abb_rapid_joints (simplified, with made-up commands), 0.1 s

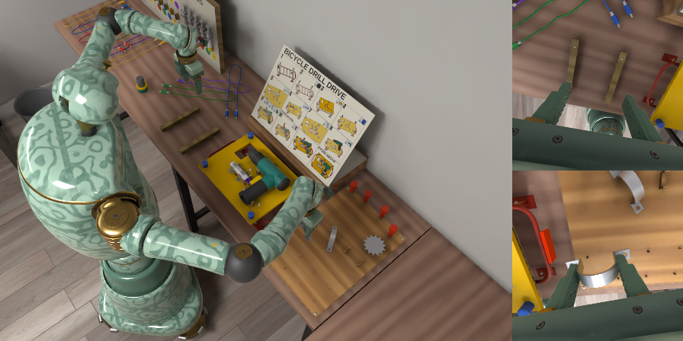R joints 99 47 -105 83 121 -92 41, 538 -309 113, 1 0 -100, 38 -92 0, 51. L joints 106 66 -91 119 137 -117 108, 405 301 227, 1 0 -100, 27 -96 0, 72. Torso joints 363. Base. Camera 161 -829 1349, 22 52 -83, 92 -40 0
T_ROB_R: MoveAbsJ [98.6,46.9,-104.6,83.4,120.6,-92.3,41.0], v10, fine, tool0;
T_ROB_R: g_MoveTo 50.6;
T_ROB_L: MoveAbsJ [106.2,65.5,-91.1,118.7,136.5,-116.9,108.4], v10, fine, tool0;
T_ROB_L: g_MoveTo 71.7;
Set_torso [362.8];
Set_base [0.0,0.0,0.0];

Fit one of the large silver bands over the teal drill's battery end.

T_ROB_R: MoveAbsJ [103.1,45.6,-105.7,91.3,123.9,-95.2,52.7], v400, fine, tool0;
T_ROB_R: g_MoveTo 41.9;
Set_base [0.1,0.0,0.0];
